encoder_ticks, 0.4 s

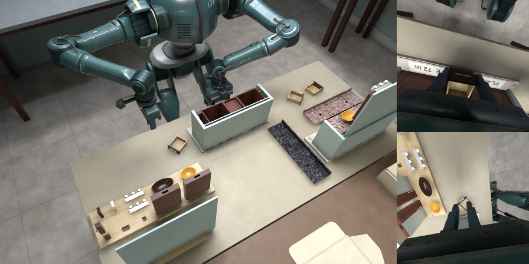R joints 120 71 -117 114 -81 87 -50, 399 -337 210, 0 0 -100, -100 -1 0, 18. L joints 88 12 -115 116 65 -73 -68, 337 7 44, 21 1 -98, -1 100 0, 60. Torso joints 383. Base. Camera 1047 -494 1039, -52 28 -81, 48 88 0
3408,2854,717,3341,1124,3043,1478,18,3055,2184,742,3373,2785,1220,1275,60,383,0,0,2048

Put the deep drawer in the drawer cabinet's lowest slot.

3408,2854,717,3341,1124,3043,1479,19,3060,2194,748,3320,2807,1239,1212,54,383,0,0,2048
